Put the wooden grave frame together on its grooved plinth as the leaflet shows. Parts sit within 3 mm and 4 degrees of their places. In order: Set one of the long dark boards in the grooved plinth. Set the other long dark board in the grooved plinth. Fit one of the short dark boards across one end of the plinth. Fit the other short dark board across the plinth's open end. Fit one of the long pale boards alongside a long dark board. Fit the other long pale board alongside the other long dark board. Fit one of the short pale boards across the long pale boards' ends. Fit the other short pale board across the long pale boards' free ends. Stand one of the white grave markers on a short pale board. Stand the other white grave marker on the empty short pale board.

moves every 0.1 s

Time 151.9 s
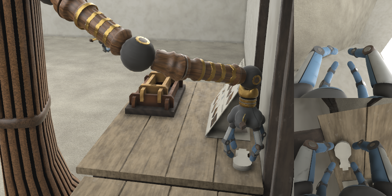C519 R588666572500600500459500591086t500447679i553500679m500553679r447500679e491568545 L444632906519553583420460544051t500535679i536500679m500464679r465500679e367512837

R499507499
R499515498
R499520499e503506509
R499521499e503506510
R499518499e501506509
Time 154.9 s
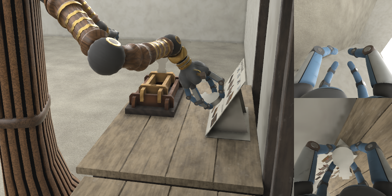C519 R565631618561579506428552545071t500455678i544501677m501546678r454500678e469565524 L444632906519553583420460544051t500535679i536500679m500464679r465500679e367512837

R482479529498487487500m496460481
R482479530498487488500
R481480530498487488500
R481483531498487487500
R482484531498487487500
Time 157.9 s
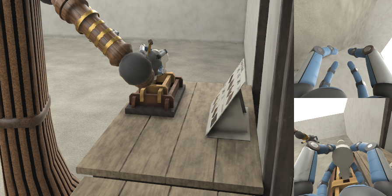C519 R509614725526500597557580485071t500455678i544500677m500546678r454500678e489583558 L444632906519553583420460544051t500535679i536500679m500464679r465500679e367511837

R497518504499496497500
R498510500
R499503498
Ri465495483r540503480
hold
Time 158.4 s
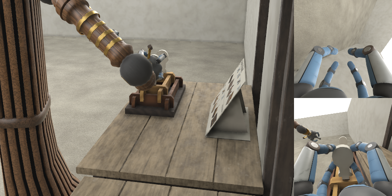C519 R508620727522500597560579486071t500455678i544500677m500546678r454500678e490585560 L444632906519553583420460544051t500535679i536500679m500464679r465500679e367511837

hold
hold
R499498499
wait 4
R499502499500500499500
R499504499
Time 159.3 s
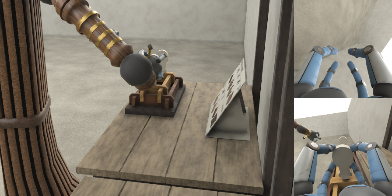C519 R508620727523501597560578486071t500455678i544500677m501546678r454500678e490585560 L444632906519553583420460544051t500535679i536500679m500464679r465500679e367511837

R499504499500499499500
R499504499
R499505499
R499505499
R499504499
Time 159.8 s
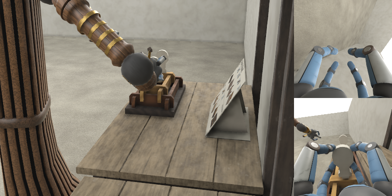C519 R508623727522500598561578486071t500455678i544500677m500546678r454500678e491585561 L444632906519553583420460544051t500535679i536500679m500464679r465500679e367511837

R499505498m493460480r540504479
R500505498
R500504499
R499505499
R499505499
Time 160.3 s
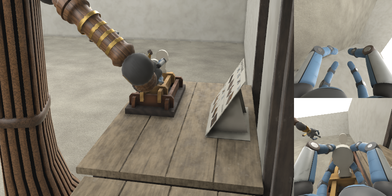C519 R508626727522500598561578486071t500455678i544500677m500546678r454500678e491585562 L444632906519553583420460544051t500535679i536500679m500464679r465500679e367511837

R499504499
R499503499
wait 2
Rt500516494i480497492m496477491r524502490
Rt500501500i498500500m500498500r503500500
Rt500499500i501500500m500501500r499500500
R499500498t500499500i501500500m500502500r499501500
Rt500499500i501500500m499502500r498501500
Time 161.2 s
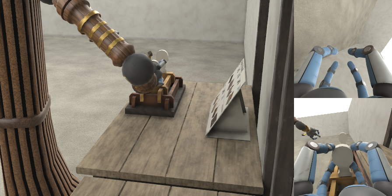C519 R508628727522500598561578486076t500452678i547500678m501548678r452499678e491585562 L444632906519553583420460544051t500535679i536500679m500464679r465500679e367512837

Ri502500500m499502500r498501500
Rt500492500i509500500m499508500r492501500
Rt500490499i511500500m500508500r491501500
Rt500491500i508500501m500507501
Rt500497501
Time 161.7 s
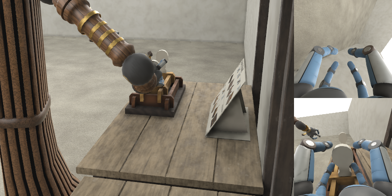C519 R508628727522500598561578486095t500442678i557500678m500556679r443500678e491585562 L444632906519553583420460544051t500535679i536500679m500464679r465500679e367511837

R498499495t500500501i501500501
R496499487m500501500
R495498477499500500500
R493496468498500500500
R492492463495500501500
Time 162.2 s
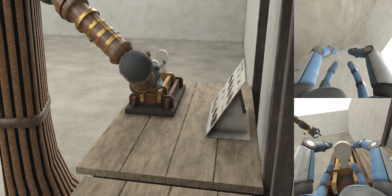C519 R506627715522503597561578484096t500442679i557500679m500558679r442500678e489581554 L444632906519553583420460544051t500535679i536500679m500464679r465500679e367511837

R493488463491500502500
R493484464488500502500
R492483465488499502500
R491484466488499503500e517440481
R493485467488500503500e515439484
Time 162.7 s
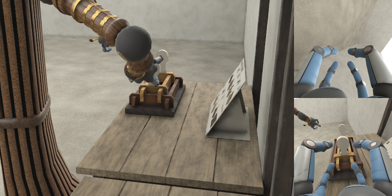C519 R501620696521526594556576466096t500442679i557500679m500558679r442500678e488559537 L444632906519553583420460544051t500535679i536500679m500464679r465500679e367512837

R493485468488500502500e511441487
R493487473490499501500e508450493
R495491481493500501500
R498495489
hold
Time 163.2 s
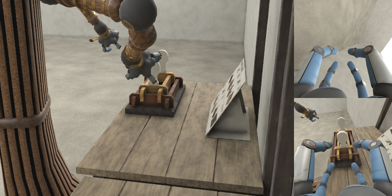C519 R499615685521539590554572456096t500442679i557500679m500558679r442500678e492535533 L444632906519553583420460544051t500535679i536500679m500464679r465500679e367512837

R499499498500499500500
hold
hold
hold
hold
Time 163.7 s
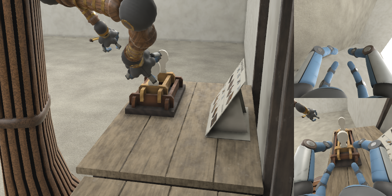C519 R499615685520539590554572457096t500442679i557500679m500558679r442500678e492535532 L444632906519553583420460544051t500535679i536500679m500464679r465500679e367512837

hold
hold
hold
hold
hold
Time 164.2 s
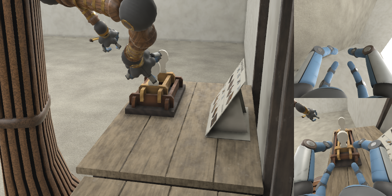C519 R499615685520539590554572457096t500442679i557500679m500558679r442500678e492535532 L444632906519553583420460544051t500535679i536500679m500464679r465500679e367512837

done
